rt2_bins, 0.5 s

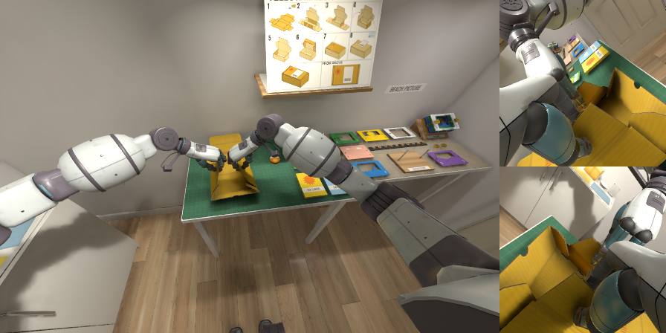R 672 -45 106, 18 1 -98, -3 100 1, 1, tips 20 44 153, 30 63 154, 6 67 154. L 669 63 119, 17 -16 -97, 0 99 -16, 0, tips 21 -48 153, 29 -68 154, 5 -68 155. Base. Head -9 49. Camera 166 -12 686, 65 -10 -75, -15 -99 0

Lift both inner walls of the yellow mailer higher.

0 129 88 142 152 128 132 249 126 117 131 128 134 130 128 133 130 127 159 132 133 127 128 251 125 140 131 128 122 130 127 120 132 128 128 128 128 128
